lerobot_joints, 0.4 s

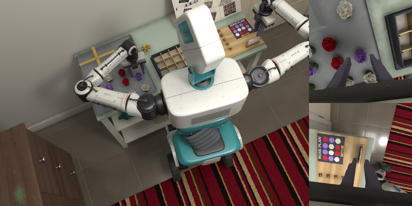R joints 110 79 -107 101 -86 91 -77, 413 -447 127, 0 0 -100, -99 -15 0, 22. L joints 83 60 -88 118 85 -88 57, 397 258 68, 0 0 -100, 0 -100 0, 56. Torso joints 283. Base. Camera -426 208 1461, 40 0 -92, -24 -96 -11
{"right_j1.pos": 109.8, "right_j2.pos": 78.8, "right_j3.pos": -107.5, "right_j4.pos": 101.2, "right_j5.pos": -85.7, "right_j6.pos": 90.9, "right_j7.pos": -76.9, "right_grip.pos": 17, "left_j1.pos": 83.2, "left_j2.pos": 60.4, "left_j3.pos": -87.9, "left_j4.pos": 117.8, "left_j5.pos": 85.4, "left_j6.pos": -88.1, "left_j7.pos": 57.3, "left_grip.pos": 44, "t1.pos": 283.0, "forward.pos": 0.0, "left.pos": 0.0, "turn_left.pos": 0.0}

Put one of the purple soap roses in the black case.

{"right_j1.pos": 110.1, "right_j2.pos": 78.8, "right_j3.pos": -107.3, "right_j4.pos": 101.1, "right_j5.pos": -85.6, "right_j6.pos": 91.5, "right_j7.pos": -76.8, "right_grip.pos": 17, "left_j1.pos": 84.1, "left_j2.pos": 60.3, "left_j3.pos": -91.6, "left_j4.pos": 117.4, "left_j5.pos": 84.7, "left_j6.pos": -85.2, "left_j7.pos": 57.2, "left_grip.pos": 44, "t1.pos": 279.6, "forward.pos": 0.0, "left.pos": 0.0, "turn_left.pos": 0.0}
